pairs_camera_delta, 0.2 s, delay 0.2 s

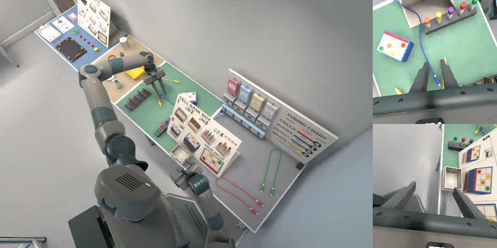R -36 236 1216, -35 -7 93, 71 -67 22, 104. L -154 -189 1463, 27 68 68, -84 52 -18, 32. Camera 2148, -8 -45 -89

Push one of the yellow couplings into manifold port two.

R: position x=+0 y=+0 z=+0 | L: position x=-31 y=+15 z=+22 rotation rx=+1.7 ry=+4.0 rz=+10.2
